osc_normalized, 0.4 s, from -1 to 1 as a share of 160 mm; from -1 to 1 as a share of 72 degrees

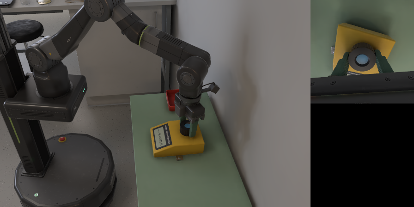R 664 -303 908, 0 0 -100, 55 -83 0, 52. Camera 643 -1080 1648, -9 77 -63, 99 11 0

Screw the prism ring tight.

[0.000, 0.002, -0.002, -0.002, 0.000, -0.668, 0.24]
